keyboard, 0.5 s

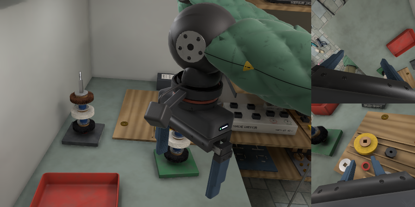R 184 693 1174, -61 71 -37, -52 0 85, 46. L 67 302 349, 0 100 0, -61 0 79, 110. Base. Camera 777, 3 48 88, 100 -6 0

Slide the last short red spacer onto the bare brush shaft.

R> a1 f39 w1
